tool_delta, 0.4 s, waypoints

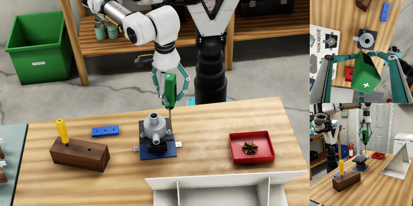R -33 951 1023, 0 100 0, 29 0 96, 37, tips 0 -20 196, 24 13 199, -24 13 199. Camera 1198, -6 68 73, 100 8 0

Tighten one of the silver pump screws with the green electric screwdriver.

R505497505496499500485t500528490i449477474m551477474
